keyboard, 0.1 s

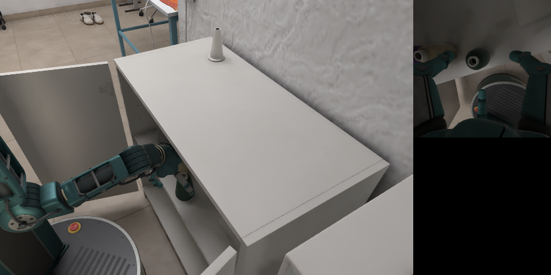R -83 720 596, 28 94 19, -32 28 -90, 113, tips 0 -65 153, 56 32 152, -56 32 153. Camera 1287, 1 67 74, 100 -1 0

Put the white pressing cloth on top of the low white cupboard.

> d18 f9 s11 e3 z13
